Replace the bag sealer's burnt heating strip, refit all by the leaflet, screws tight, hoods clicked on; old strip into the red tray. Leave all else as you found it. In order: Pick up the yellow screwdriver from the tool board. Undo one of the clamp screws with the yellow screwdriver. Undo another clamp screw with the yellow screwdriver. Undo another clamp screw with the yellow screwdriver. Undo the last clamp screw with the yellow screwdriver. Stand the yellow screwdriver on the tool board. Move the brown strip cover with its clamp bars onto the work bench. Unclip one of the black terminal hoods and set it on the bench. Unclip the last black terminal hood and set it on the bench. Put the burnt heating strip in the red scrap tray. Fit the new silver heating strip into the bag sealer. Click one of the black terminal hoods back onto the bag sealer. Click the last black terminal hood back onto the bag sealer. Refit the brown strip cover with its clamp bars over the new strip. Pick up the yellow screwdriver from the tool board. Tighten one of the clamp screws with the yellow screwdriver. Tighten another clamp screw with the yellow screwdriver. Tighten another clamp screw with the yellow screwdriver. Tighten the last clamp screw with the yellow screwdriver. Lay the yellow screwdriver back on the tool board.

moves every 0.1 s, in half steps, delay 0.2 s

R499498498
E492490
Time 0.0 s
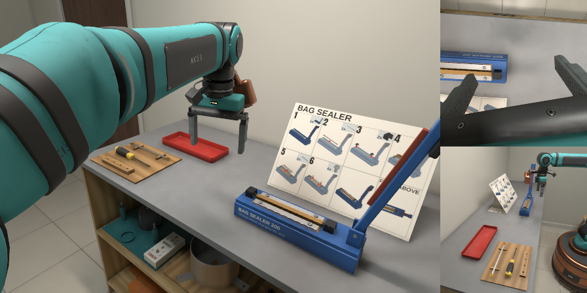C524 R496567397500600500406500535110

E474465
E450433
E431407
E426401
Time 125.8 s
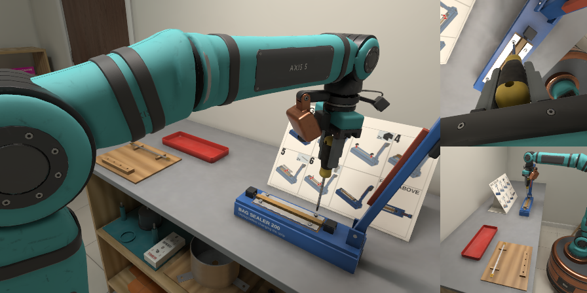C524 R560571388501600501514501401031

R491496489500642502500
R491496488501648502500
R491496487501648502500
R490496488501646502500
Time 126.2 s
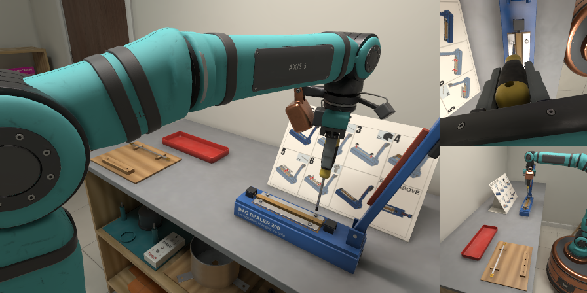C524 R560570386500600501446501416031

R490496487502644501500
R490496488502644501500
R489494488499644502500
R489494489500644502500
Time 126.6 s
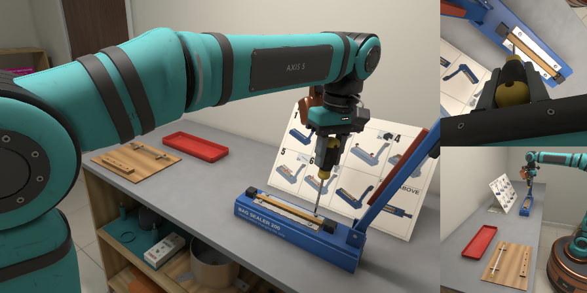C524 R559570384500600501402500482031

R489494489500644502500
R490494489500644500500
R489494490498642501500
R491496490499642501500
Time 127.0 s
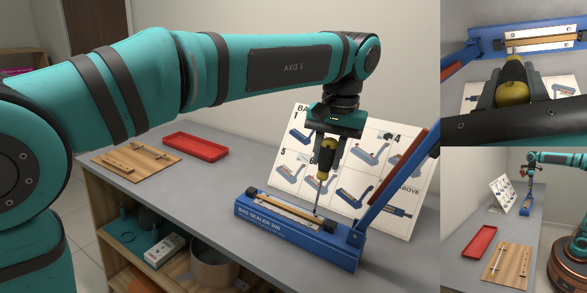C524 R557570383499600501419499559031

R490496490499642502500
R489496490497644501500
R490496491498640501500
R490496492498628502500
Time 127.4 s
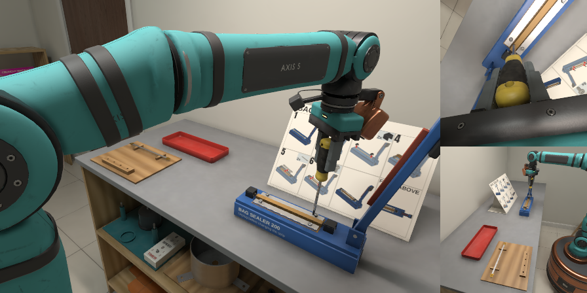C524 R556569381499600501496499600031

R493496493498608502500
R494496496498580501500
R496496497498552501500
R496496498500528500500
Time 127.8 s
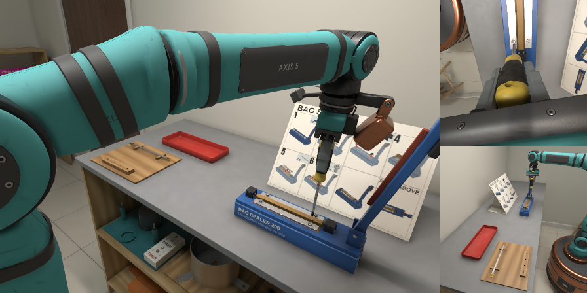C524 R555569380499600500557500582031

R496496498500512500500
hold
hold
hold
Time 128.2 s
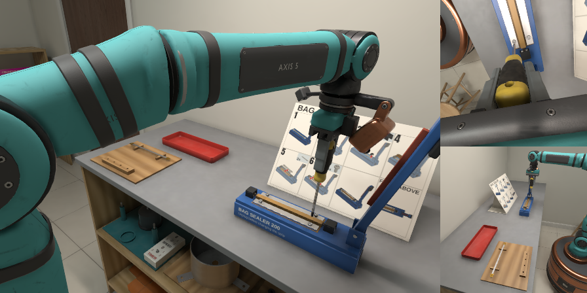C524 R555569380499600500567501574031

R499502499
R499508499
R499516499
R497522500
R496524498
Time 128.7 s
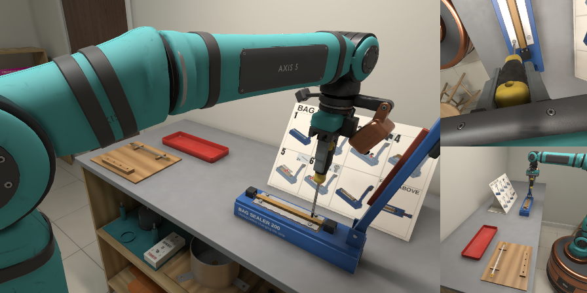C524 R555570380499600500567501575031

R496522498
R496516498
R499510499
hold
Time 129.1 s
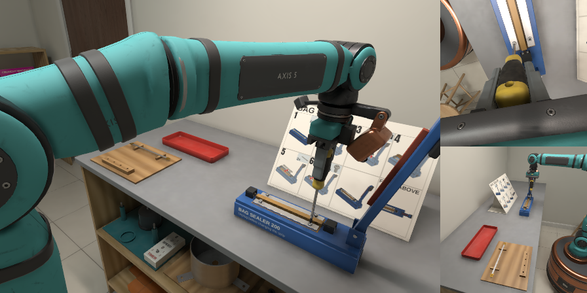C524 R555575380499600500567501575031

R499502499500494500500
R497502500500456500500
R497502500500412500500
R497502500500376500500
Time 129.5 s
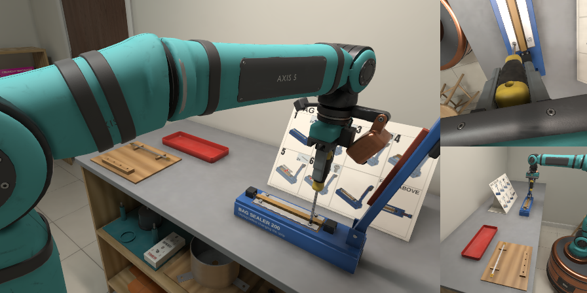C524 R555575380499600500563501578031

R497502499500360500500
R497502499500354500500
R498502498500352500500
R498502500500352500500
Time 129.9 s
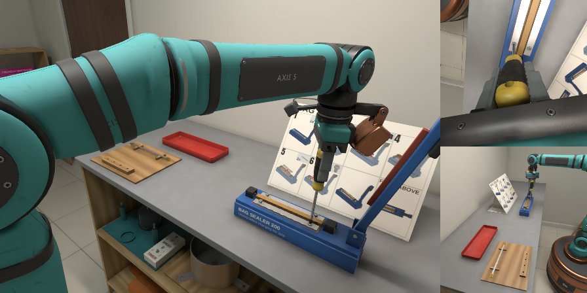C524 R555575380499600499506501600031

R498502500500354500500
R498502499500354500500
R497502500500354500500
R497502500500354500500
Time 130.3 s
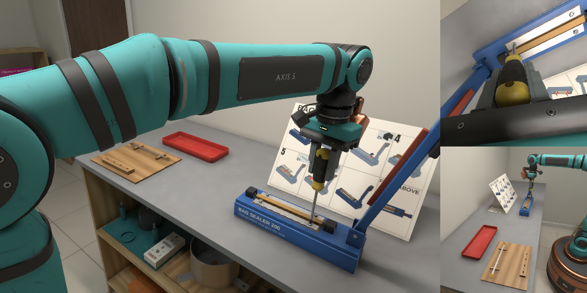C524 R555575380500600499424501565031

R497502499500354500500
R497502499500352500500
R498502498500352500500
R496502498500352500500
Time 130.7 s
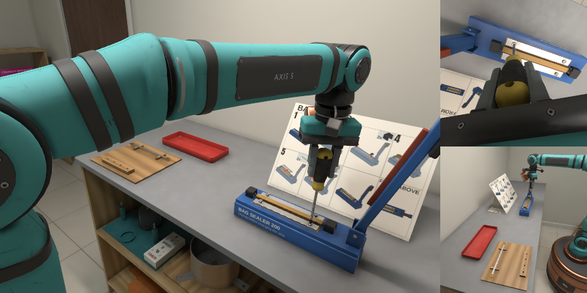C524 R555575380501600499401501489031

R496502499500354500500
R497502498500354500500
R499502499500354500500
R499502498500352500500
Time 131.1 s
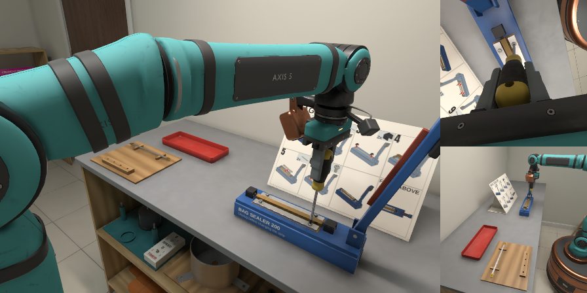C524 R554575380502600500440501420031

R497502499500352500500
R498500499500360500500
R498494498500400500500
R496490499500450500500
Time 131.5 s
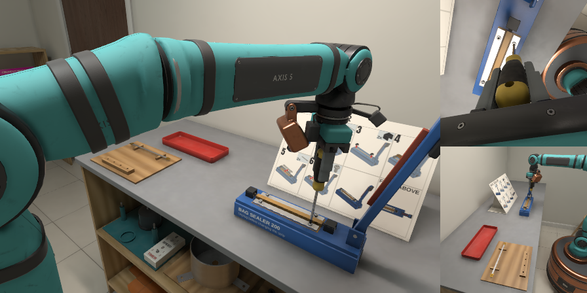C524 R555575380501600501518501402031

R496488499500522500500
R496488498500582500500
R496494499500622500500
R498498500500638500500
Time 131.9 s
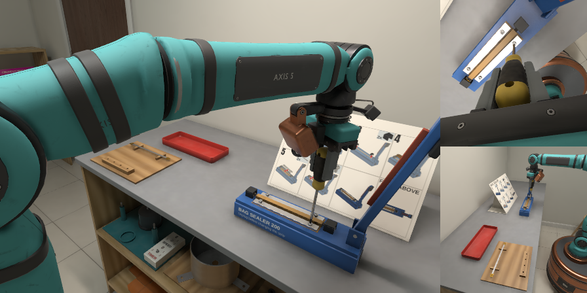C524 R554574380501600501523501403031

R498500500500640500500
R498498500500642500500
R497498499502642499500
R497498499502644499500
